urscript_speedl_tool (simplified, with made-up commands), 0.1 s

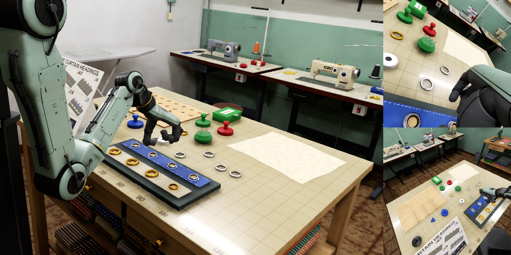R -63 511 1084, 0 100 -1, 90 0 43, 30, tips 22 23 129, 22 90 131, 8 53 89, -14 48 79. Base. Camera 595, 3 37 93, 100 -7 0

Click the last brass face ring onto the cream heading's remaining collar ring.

speedl(in_tool([0.176, 0.143, 0.002, -0.01, 0.01, -0.07]), a=5)
rq_move(189)
set_thumb([0.000, 0.000, 0.000])
set_index([0.000, 0.000, 0.000])
set_middle([0.000, 0.000, 0.000])
set_ring([0.000, 0.000, 0.000])
set_base([0.000, 0.000, 0.00])
